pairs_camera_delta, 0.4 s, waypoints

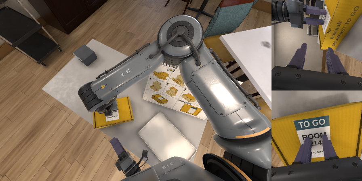R -139 114 597, 0 36 93, 98 -20 8, 30. L -104 255 509, -62 -68 40, 3 48 87, 50. Base. Head -20 69. Camera 1486, 0 -36 -93

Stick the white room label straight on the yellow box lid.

R: position x=+2 y=+5 z=-14 rotation rx=-0.2 ry=+0.1 rz=+0.0 grip=+1 | L: position x=+0 y=+0 z=+0 rotation rx=+0.0 ry=-0.1 rz=+0.0 | base forward=+0 left=+0 turn_left=+0.0
